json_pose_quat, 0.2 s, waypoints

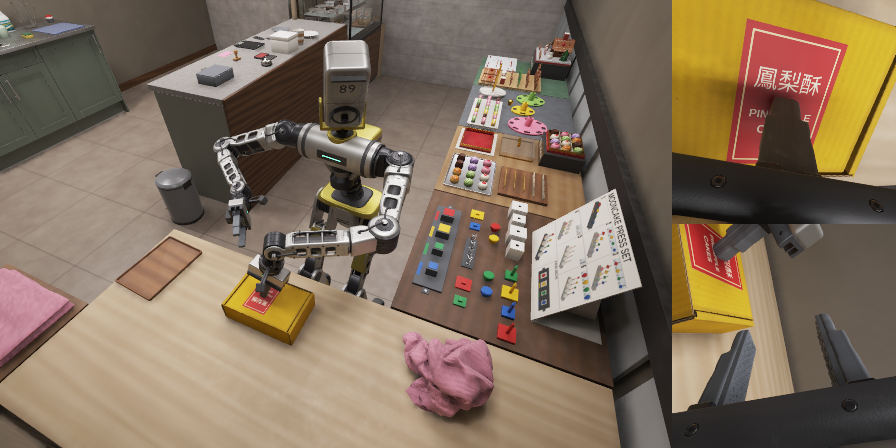R 471 -124 1017, 77 63 -12, 14 2 99, 50. L 553 29 933, 17 -22 -96, 11 -97 24, 0. Base. Camera 949 514 1780, -62 -37 -69, -51 86 0
{"right": {"position": [0.471, -0.124, 1.017], "rotation": [0.260, 0.347, 0.664, 0.609], "gripper": 0.050}, "left": {"position": [0.553, 0.029, 0.933], "rotation": [0.116, 0.988, 0.063, 0.079], "gripper": 0.000}, "base": [0.000, 0.000, 0.000]}

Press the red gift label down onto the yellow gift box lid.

{"right": {"position": [0.472, -0.124, 1.017], "rotation": [0.261, 0.347, 0.663, 0.609]}, "left": {"position": [0.543, 0.027, 0.937], "rotation": [0.116, 0.988, 0.063, 0.077]}, "base": [0.000, 0.000, -0.001]}
